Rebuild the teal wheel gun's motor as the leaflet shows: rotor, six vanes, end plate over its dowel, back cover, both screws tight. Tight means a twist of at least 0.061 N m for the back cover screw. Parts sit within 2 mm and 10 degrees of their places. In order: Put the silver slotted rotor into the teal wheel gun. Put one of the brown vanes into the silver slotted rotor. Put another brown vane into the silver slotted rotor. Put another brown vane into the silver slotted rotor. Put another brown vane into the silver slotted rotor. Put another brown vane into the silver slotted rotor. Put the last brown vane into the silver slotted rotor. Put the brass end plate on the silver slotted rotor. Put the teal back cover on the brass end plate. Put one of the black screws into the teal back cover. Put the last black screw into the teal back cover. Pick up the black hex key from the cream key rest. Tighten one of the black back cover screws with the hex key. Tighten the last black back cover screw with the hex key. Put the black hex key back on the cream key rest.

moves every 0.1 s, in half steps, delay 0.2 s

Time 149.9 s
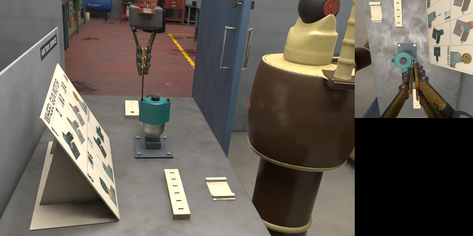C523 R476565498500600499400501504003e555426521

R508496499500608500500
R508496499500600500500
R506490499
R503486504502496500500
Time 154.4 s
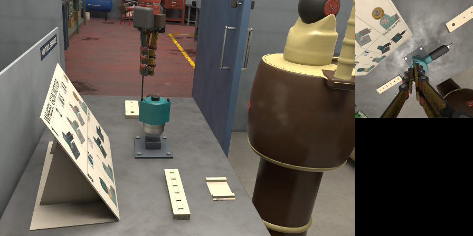C523 R478565495500600500540500592003e555425519

R498498498498616500500
R496498499500618500500
R496498499500620500500
R496498501500618500500
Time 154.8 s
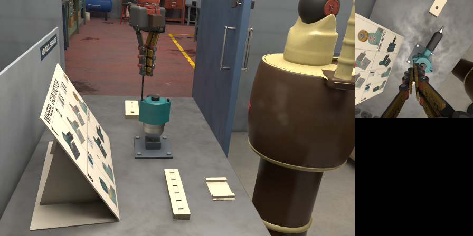C523 R477565494500600500583500555003e555426519

R497498505498618500500
R495498507498618500500
R497498506498620500500
R497498506500620500500
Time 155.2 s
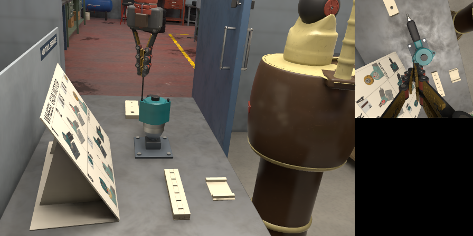C523 R476565494500600500595500470003e554426519

R499498508500618500500
R501498510500618500500
R503498510500618502500
R503498510500618500500
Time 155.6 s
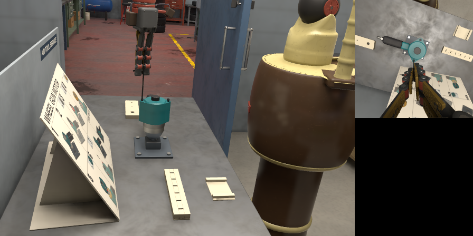C523 R474565495500600500526500403003e553427519

R505498509498618500500
R507498509498620500500
R509498507500620500500
R509498505500618500500
